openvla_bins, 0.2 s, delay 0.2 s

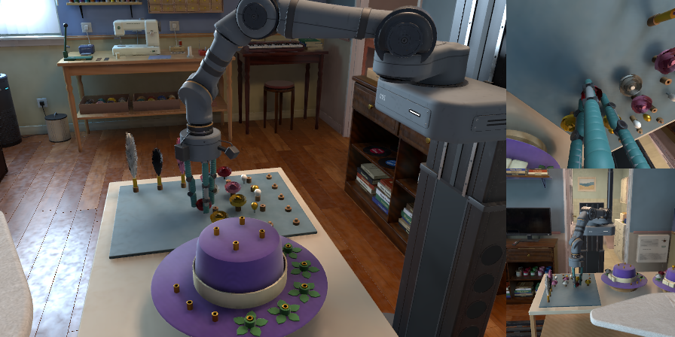R -130 91 1112, 0 91 41, -32 -39 87, 38. Camera 1336, 0 -91 -41

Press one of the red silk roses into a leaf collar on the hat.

128 122 125 128 128 128 58
